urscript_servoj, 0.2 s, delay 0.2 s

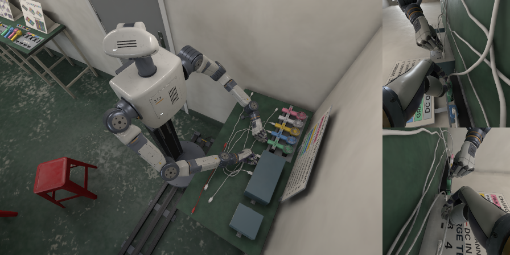R joints 36 0 -80 56 -63 -6 44, 547 197 49, 78 24 -57, -16 97 18, 3, tips 12 35 124, 16 60 126, 6 45 62, -10 43 55, -22 42 50. L joints -8 40 -13 79 -44 27 12, 515 358 50, 84 11 -53, -22 96 -15, 0, tips 13 -37 124, 16 -58 125, 6 -45 62, -10 -44 56, -22 -42 51. Torso joints 859. Base. Camera 647 -280 1214, -41 30 -86, 73 68 -11
servoj([0.6226, -0.0082, -1.3947, 0.9736, -1.0918, -0.1030, 0.7764]) # right
rq_move(248) # right
set_thumb([0.012, 0.035, 0.124]) # right
set_index([0.016, 0.060, 0.126]) # right
set_middle([0.006, 0.045, 0.062]) # right
set_ring([-0.010, 0.043, 0.055]) # right
set_little([-0.022, 0.042, 0.050]) # right
servoj([-0.1444, 0.7054, -0.2226, 1.3827, -0.7687, 0.4740, 0.2037]) # left
rq_move(255) # left
set_thumb([0.013, -0.037, 0.124]) # left
set_index([0.016, -0.058, 0.125]) # left
set_middle([0.006, -0.045, 0.062]) # left
set_ring([-0.010, -0.044, 0.056]) # left
set_little([-0.022, -0.042, 0.051]) # left
set_torso([0.859])
set_base([0.000, 0.000, 0.0000])

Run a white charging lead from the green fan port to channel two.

servoj([0.6642, 0.0060, -1.4805, 1.0018, -1.0106, -0.1474, 0.7674]) # right
rq_move(255) # right
set_thumb([0.017, 0.052, 0.119]) # right
set_index([0.019, 0.044, 0.120]) # right
set_little([-0.021, 0.041, 0.051]) # right
servoj([-0.1570, 0.7107, -0.2242, 1.3971, -0.7776, 0.4647, 0.1948]) # left
set_thumb([0.020, -0.066, 0.110]) # left
set_index([0.022, -0.030, 0.110]) # left
set_little([-0.021, -0.041, 0.051]) # left
set_base([0.000, 0.000, 0.0002])
